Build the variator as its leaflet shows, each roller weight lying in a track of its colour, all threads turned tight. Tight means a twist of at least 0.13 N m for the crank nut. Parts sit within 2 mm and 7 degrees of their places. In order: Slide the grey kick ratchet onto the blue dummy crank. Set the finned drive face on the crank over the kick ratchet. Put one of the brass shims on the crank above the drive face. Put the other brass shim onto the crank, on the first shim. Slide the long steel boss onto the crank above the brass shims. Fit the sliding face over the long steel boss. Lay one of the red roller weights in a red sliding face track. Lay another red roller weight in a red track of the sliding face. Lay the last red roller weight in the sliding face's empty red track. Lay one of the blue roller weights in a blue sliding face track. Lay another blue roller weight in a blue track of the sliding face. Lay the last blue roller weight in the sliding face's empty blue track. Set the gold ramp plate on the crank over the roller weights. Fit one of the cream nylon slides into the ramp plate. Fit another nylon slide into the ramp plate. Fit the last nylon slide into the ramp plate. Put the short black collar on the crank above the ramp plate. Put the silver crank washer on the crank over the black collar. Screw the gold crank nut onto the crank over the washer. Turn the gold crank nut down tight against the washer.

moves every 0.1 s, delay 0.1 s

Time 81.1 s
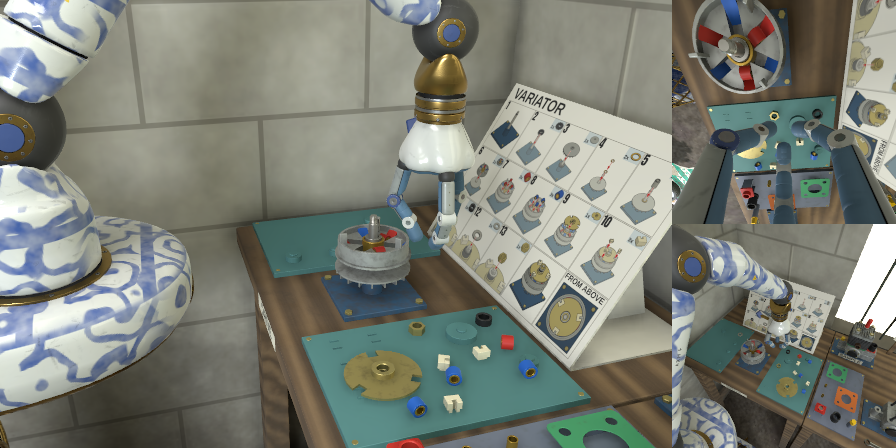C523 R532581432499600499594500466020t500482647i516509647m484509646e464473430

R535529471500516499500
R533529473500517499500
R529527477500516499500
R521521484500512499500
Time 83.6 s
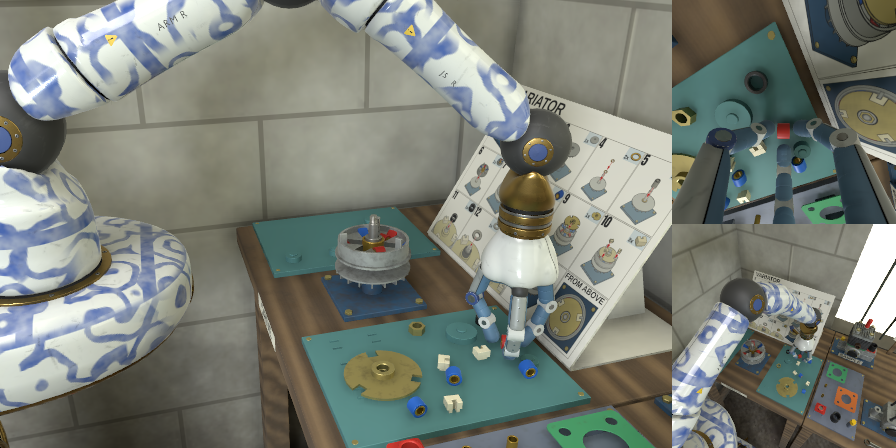C523 R553607415500600499577500436026t500479647i518510647m482511646e487498425

Rt500505500i496497500m504498500
Rt500505500i495498500m504498500
Rt500500499i499500500
Rt500499499i500500499m504498500
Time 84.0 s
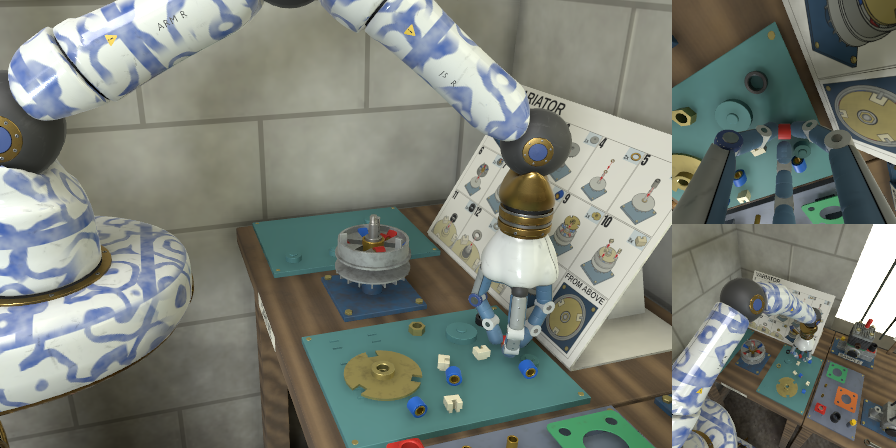C523 R553607415500600499577500436016t500485647i514508647m486508646e487498425

Rm504498500
Rm504497500
Rm504497500
Rm502498500
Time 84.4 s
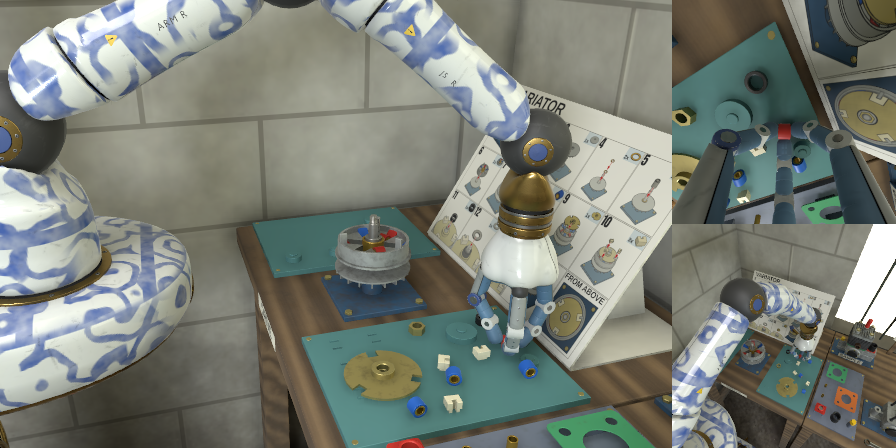C523 R553607415500600499577500436014t500484647i514509647m490506647e487498425

Rt500503499i496497498m503498498
Rt500505498i494496497m505497496
Rm504498497
Rt500505498m504498497
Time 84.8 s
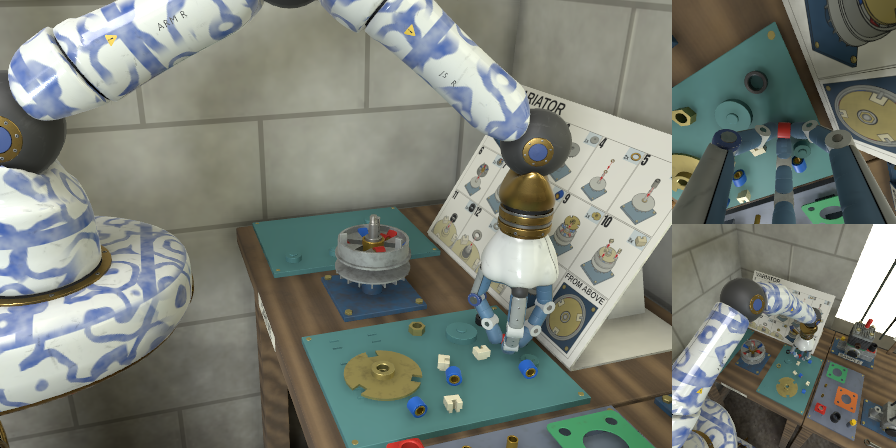C523 R553607415500600499577500436011t500485646i513508646m492504646e487498425

Rt500506498i494496497m505497497
R500499500
R500496500i493495497
R499491501t500505497
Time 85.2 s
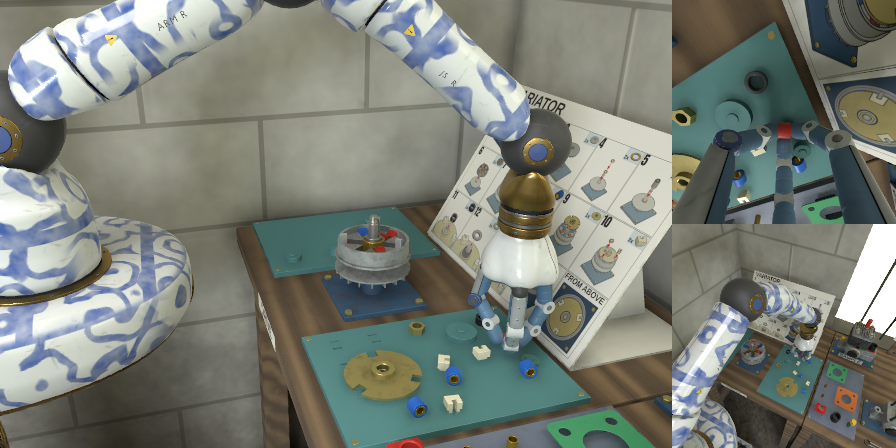C523 R553607415500600499577500436010t500486646i513508646m493505646e487498425

R493487505i493495496m506496496
R487482511500501500500
R478476518500507500500
R471470524500515500500
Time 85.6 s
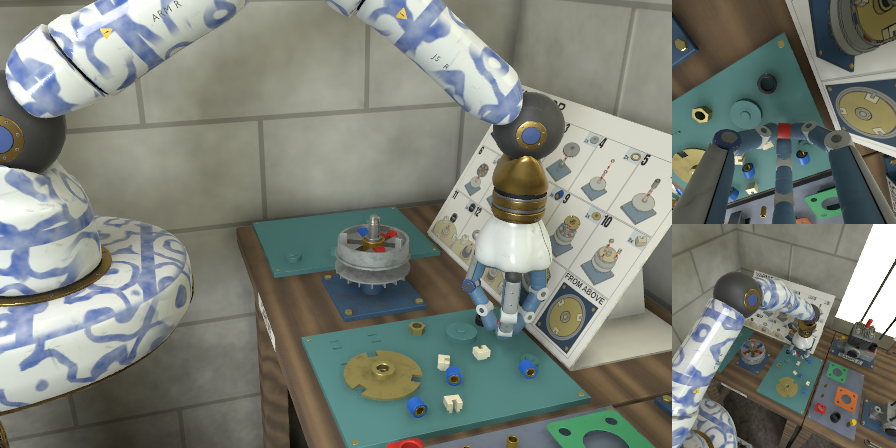C523 R551603416500600499576500436009t500485646i513508646m493504645e484493426

R467466527499524500500t500506497i493494496
R466466528499532501500t500507497i492494496m507496496
R466466528500536501500t500508497
R466465528500537501500i491493495e460476520
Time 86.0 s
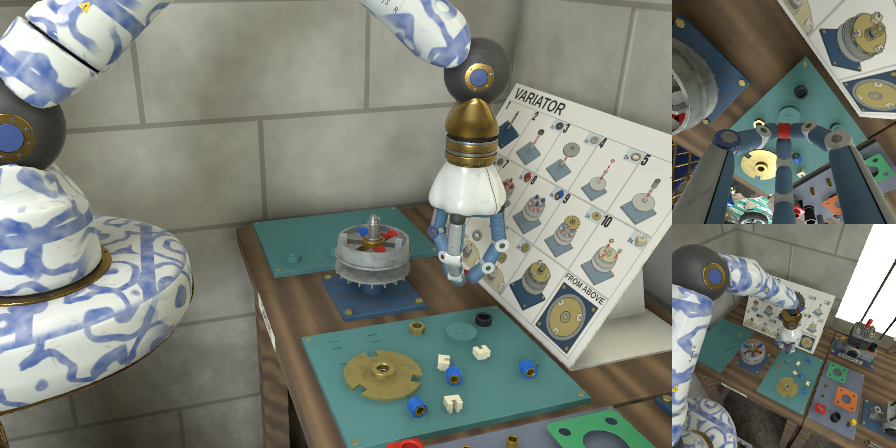C523 R539590426501600499557499418009t500485646i512508646m493504645e470479434

R465466528500537501500m507495496e459478518
R465468529500537501500
R464471530500537501500
R464476531499537501500
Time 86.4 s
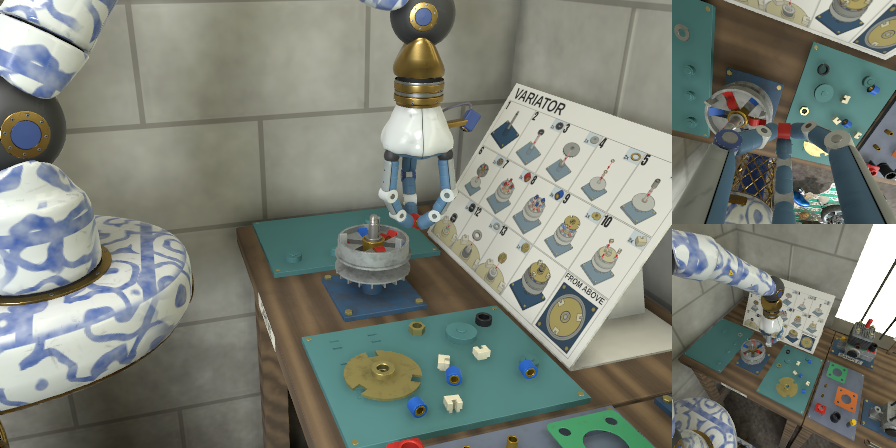C523 R523574440501600499500499400009t500486646i512508646m493504645e452469441

R466488528499536501500
R472501524500534501500
R480516518500528501500
R486527512500520501500
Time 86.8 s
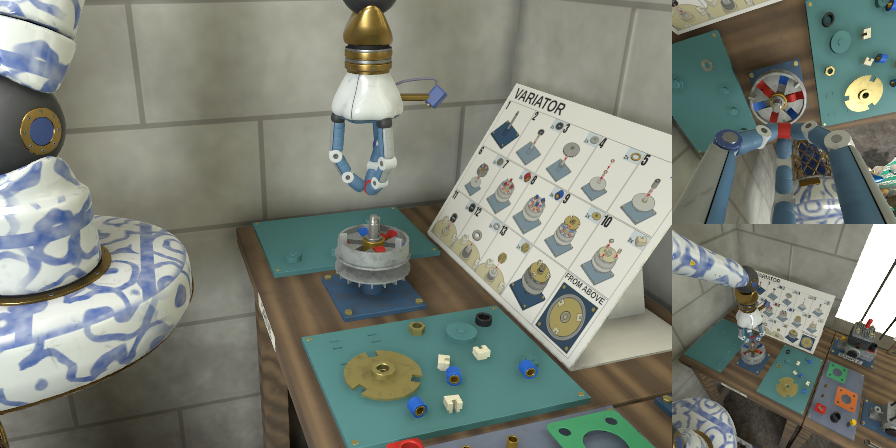C523 R508568452500600499449500414009t500486646i512508646m493504645e438465444

R492527506500511500500
R497520502500504500500
R500510500
hold
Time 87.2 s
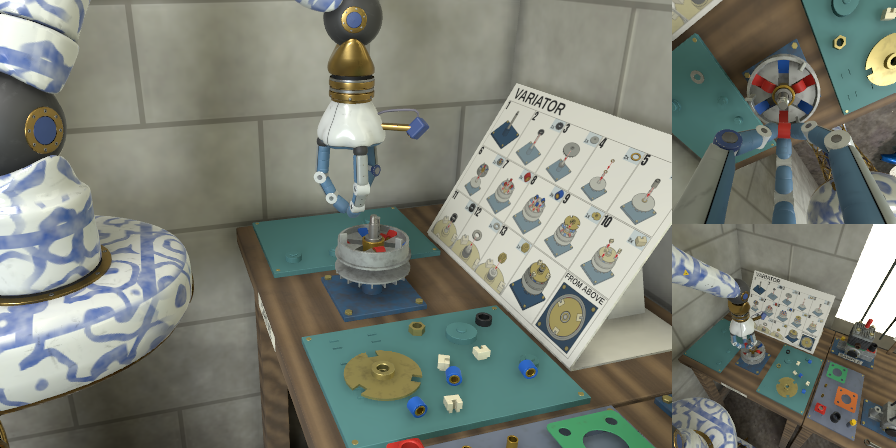C523 R504579455500600499433499426009t500486646i512508646m493504645e439468450

hold
hold
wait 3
R501506500t500508496i492492495
R502512500
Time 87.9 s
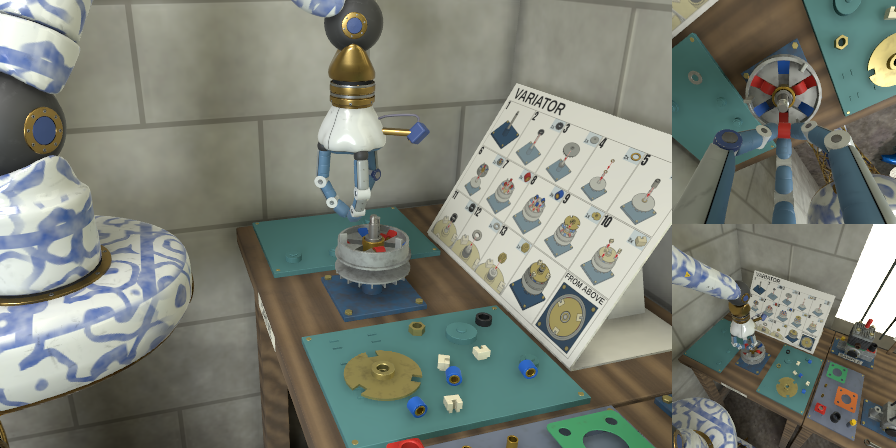C523 R504579455500600499433499425009t500486646i512508646m493504645e439468450

R502518500500501499500m506496497
R502520500
R501516500
R500509500
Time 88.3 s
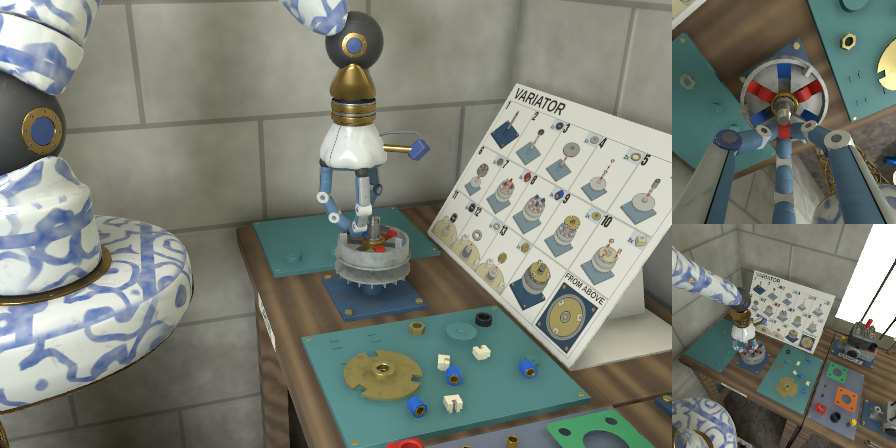C523 R505586455500600499433500426009t500486646i513507646m493504646e443471453

R500504499
hold
hold
hold
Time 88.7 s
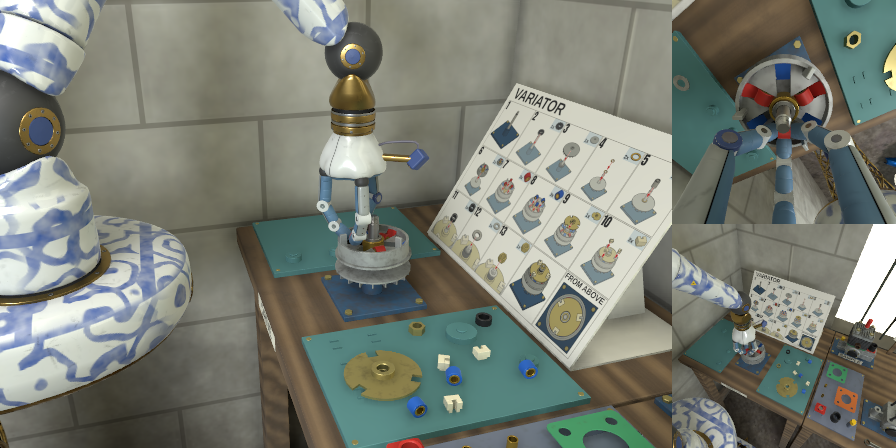C523 R505589455500600499433500426009t500486646i512508646m493504646e444472453

hold
hold
hold
Rm505496497
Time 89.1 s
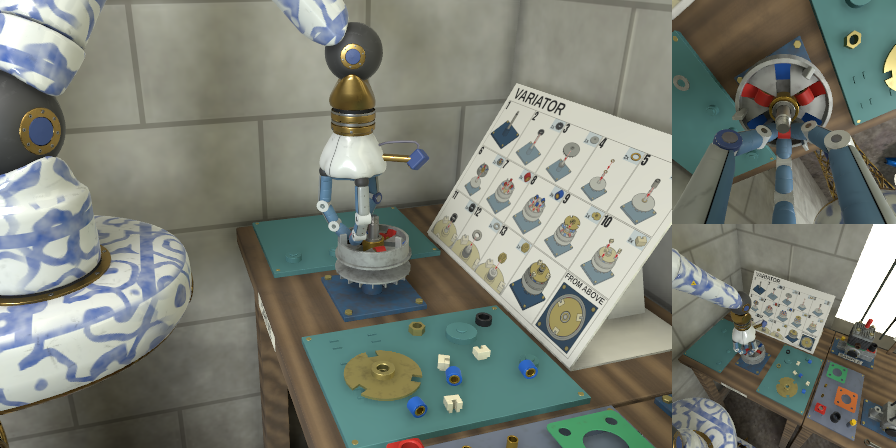C523 R505589455500600499433500426009t500486646i513508646m493504646e444472453

Rt500504498i496496498m502498498
Rt500499500i500500501m500501500
Ri501500500m499501500
Rt500499500i502501500m498501501
Rt500498500i502501499m498501500
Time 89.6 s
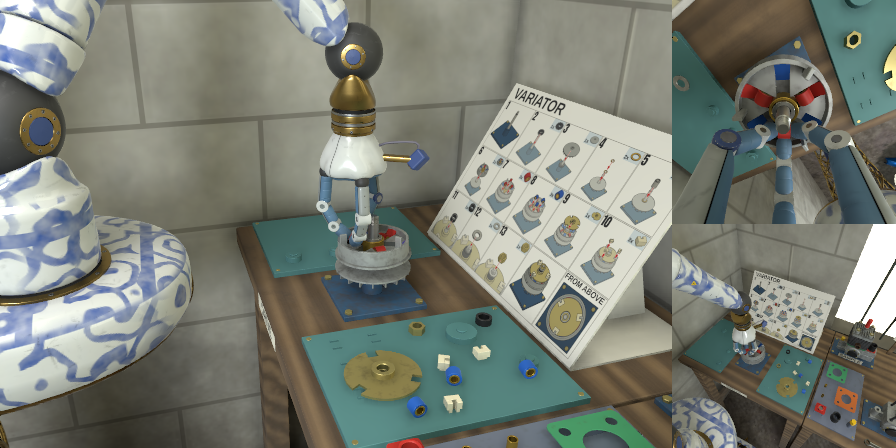C523 R505589455500600499433500426011t500484646i513509647m493504645e444472453

Rt500498500i502501500m497502501
Rt500498500
Ri500499500m497502501
R500497500t500501500
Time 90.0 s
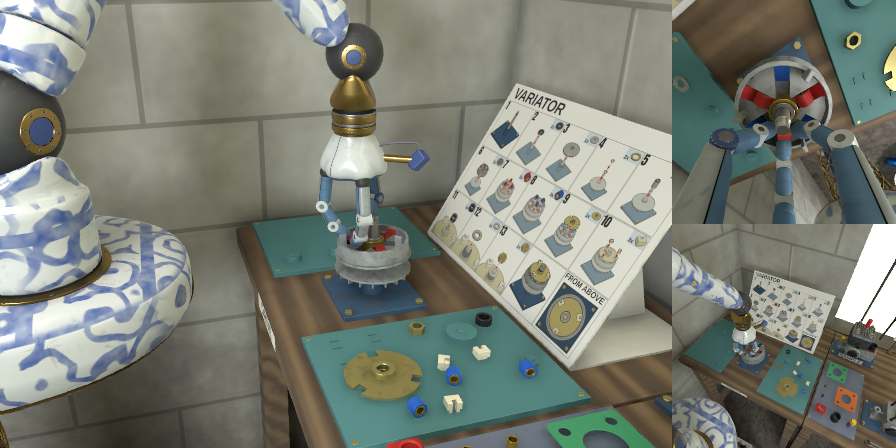C523 R505589455501600499433500426015t500482646i515510646m491505645e444472453

R500490500m497502501
R500478500
R501466498m496502501
R503458493t500499500m496503500
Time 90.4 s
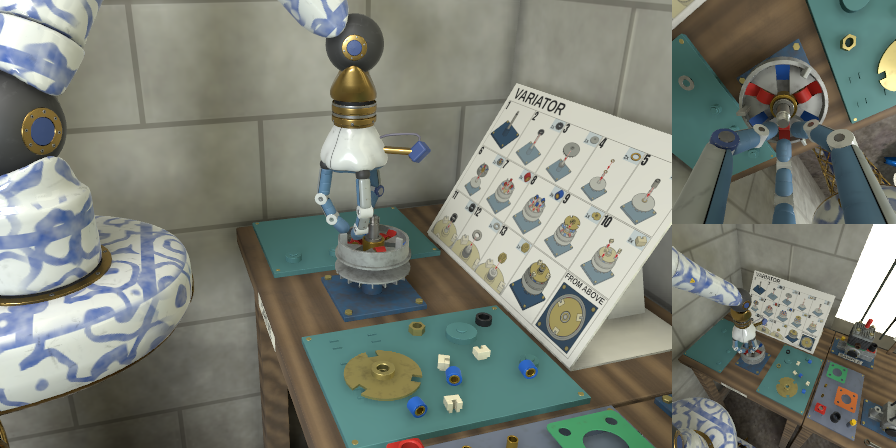C523 R506584455501600499433500426016t500483646i515509646m489506646e442470451

R506455486500499501500i501500500m496502500
R511464477500498501500
R515479469500497500500i501501501m499501501
R519497463500497500500
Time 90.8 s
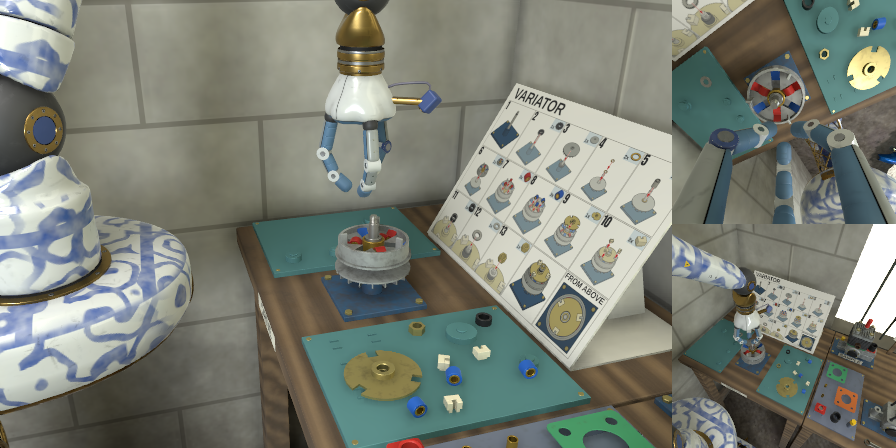C523 R508567449500600500434500425020t500482646i515509646m485509646e437464443

R521511458500497500500
R522521457499497500500
R521527458499497500500
R520531459500497499500
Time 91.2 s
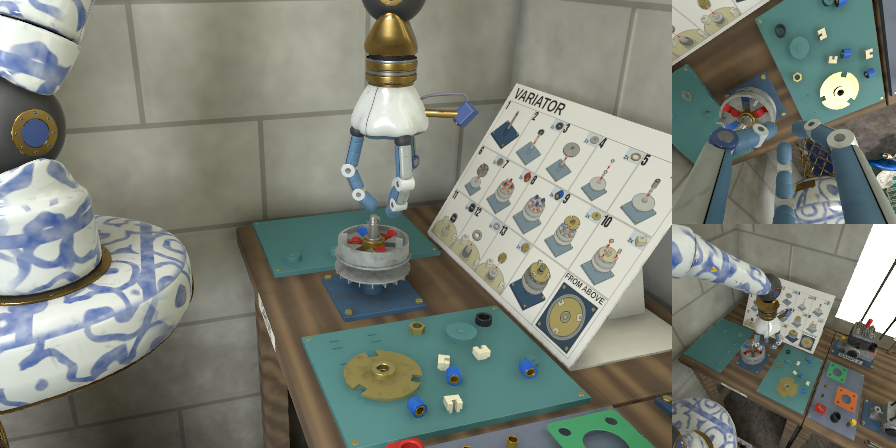C523 R517570432500600500437500422021t500482646i516510647m484509647e447466440

R519532460500497499500
R519531461500497499500
R519532461500497499500
R518531462500497499500
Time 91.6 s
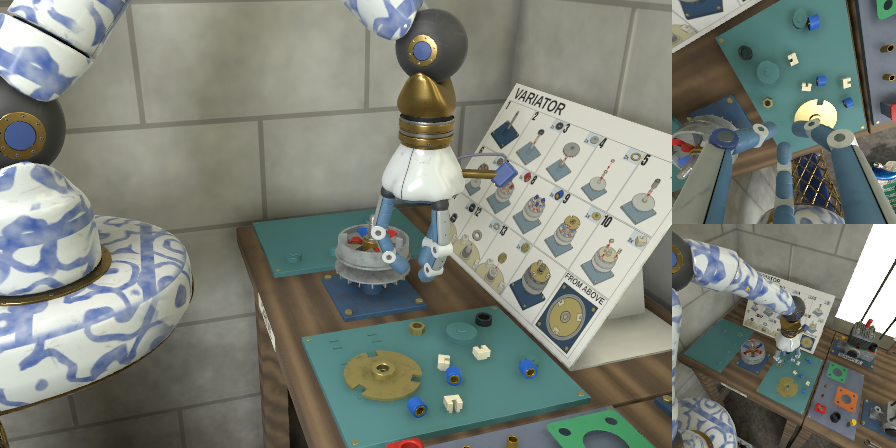C523 R525583415500600500441500419021t500482646i516510647m484509647e462474437

R516529465500497499500
R512525474
R508519485499498499500
R503511494
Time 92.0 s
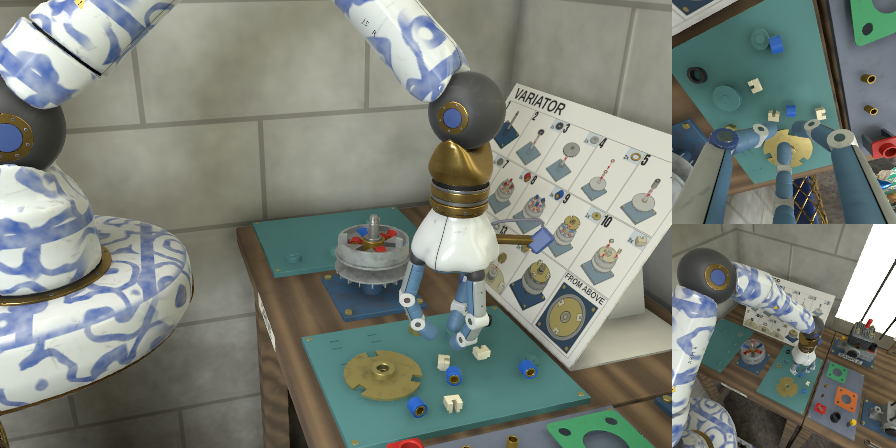C523 R532596400500600500444500417021t500482646i516510647m484509647e475483430

R501504498
R500501499
hold
hold
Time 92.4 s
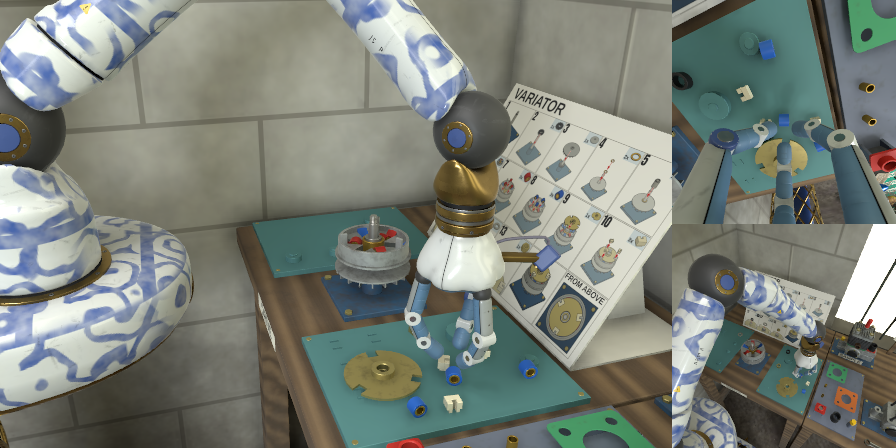C523 R533599399501600499445500416021t500482646i516510647m484509647e477485429

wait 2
R499507500t500497501i502501500m498501500
R498514500500500501500
R499514500m498501500
R500511500t500499500
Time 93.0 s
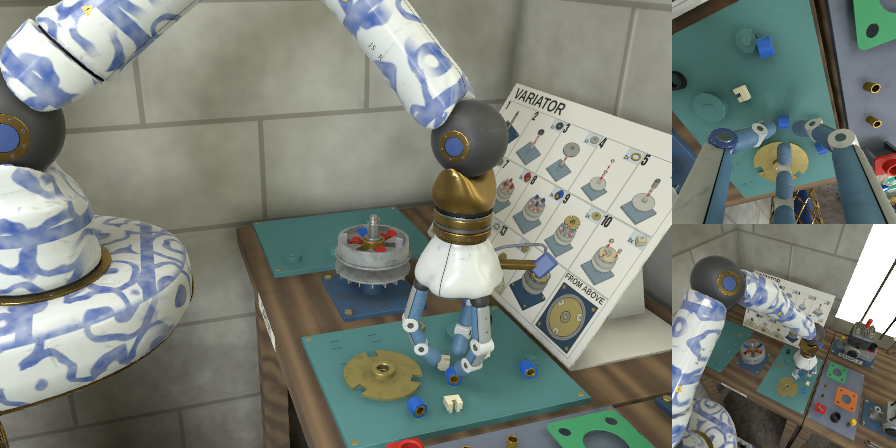C523 R532602399500600499445499416024t500480647i517510647m483510647e478486429

R500509500
R500508500
hold
hold
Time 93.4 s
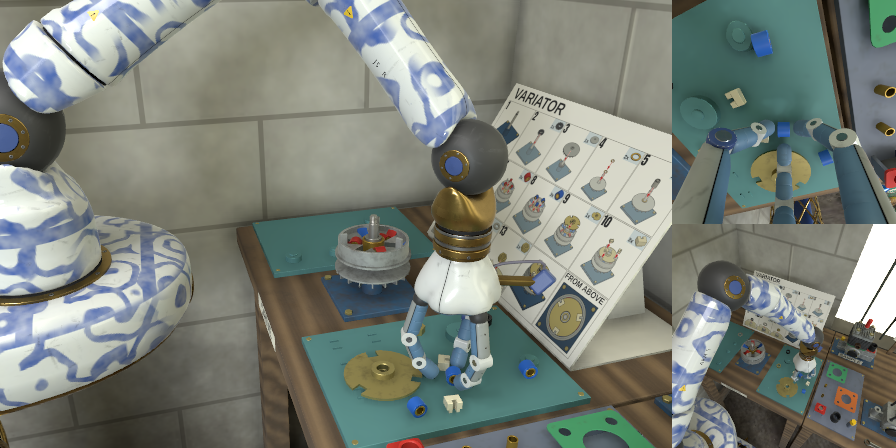C523 R532606399500600499445499416026t500479647i518511647m482511647e480489429

hold
Rt500506500i495497500m505497500
hold
Rt500506500i495497500m505497500
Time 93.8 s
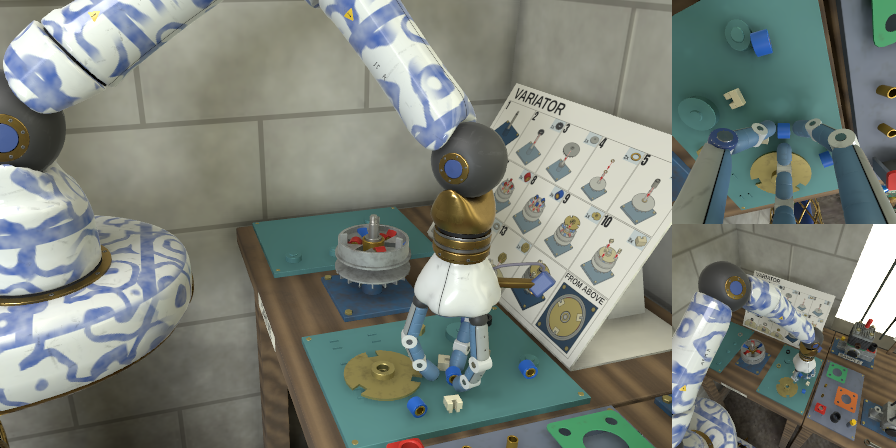C523 R532607399500600499445499416021t500482647i516509647m484509647e480489429

Rt500506500i495497500m505497500
Rt500501499i499499499m505497499
Rm505497499
Rm505497500
